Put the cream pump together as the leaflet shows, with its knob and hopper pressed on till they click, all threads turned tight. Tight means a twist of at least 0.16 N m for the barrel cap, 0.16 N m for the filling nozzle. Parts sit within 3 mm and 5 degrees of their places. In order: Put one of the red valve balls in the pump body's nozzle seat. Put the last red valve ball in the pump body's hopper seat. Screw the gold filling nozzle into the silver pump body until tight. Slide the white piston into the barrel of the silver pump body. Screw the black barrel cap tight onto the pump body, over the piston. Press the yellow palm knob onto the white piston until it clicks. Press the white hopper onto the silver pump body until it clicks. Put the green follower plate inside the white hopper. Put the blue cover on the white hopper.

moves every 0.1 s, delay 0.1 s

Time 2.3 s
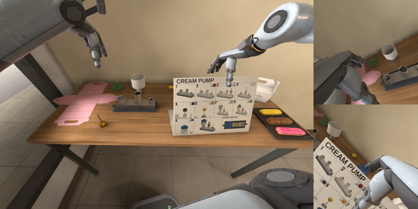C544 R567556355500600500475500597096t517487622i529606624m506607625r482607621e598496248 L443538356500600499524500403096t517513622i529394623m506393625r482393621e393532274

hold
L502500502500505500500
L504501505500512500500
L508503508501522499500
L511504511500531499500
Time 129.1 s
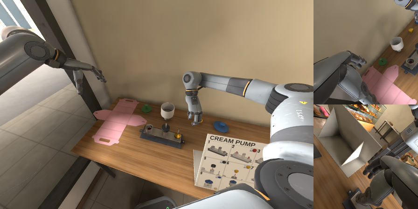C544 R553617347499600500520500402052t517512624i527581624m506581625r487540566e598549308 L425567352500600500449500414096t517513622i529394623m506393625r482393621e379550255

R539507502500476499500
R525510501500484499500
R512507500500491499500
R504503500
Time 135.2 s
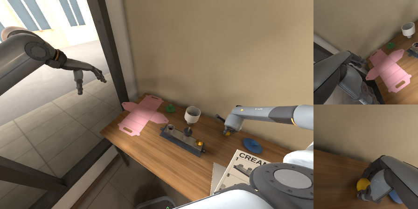C544 R623663353500600500587500549032t517522624i526569625m506571625r487540566e616547285 L425567352500600500449500414096t517513622i529394623m506393625r482393621e378551255

Rt505544479i498479493r500500497
R498495499t505544479i498475492m500473489r500500497
R495486499r500500497
R486477498r500500497
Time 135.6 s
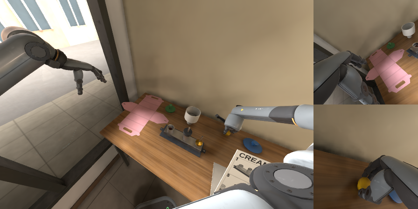C544 R622662353500600500587500549030t516525623i526570624m506572625r487540562e616546285 L425567352500600500449500414096t517513622i529394623m506393625r482393621e378551255

R474472495
R466469494t507544479r500501497
R461470494
R459472494
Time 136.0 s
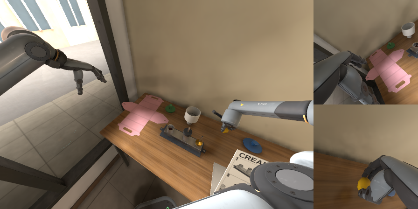C544 R613651351500600500587500549030t516524623i526570624m506572625r487541559e617540281 L425567352500600500449500414096t517513622i529394623m506393625r482393621e378551255

R459474493m500473488r500501498
R459474493
R458475492
R457477492e495496509
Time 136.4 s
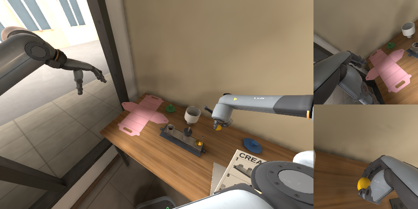C544 R592637347500600500587500549030t516524623i526570624m506572625r487542557e617536280 L425567352500600500449500414096t517513622i529394623m506393625r482393621e378551255

R456477493
R456477493
R456479492
R456480492
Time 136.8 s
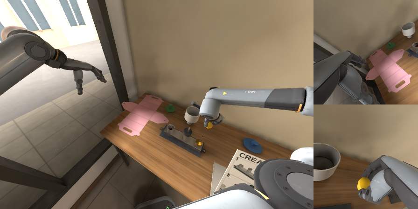C544 R574627343500600500587500549030t516524623i526570624m506572625r487542556e615535284 L425567352500600500449500414096t517513622i529394623m506393625r482393621e378550255

R456480493
R461485494
R469491495
R481496496
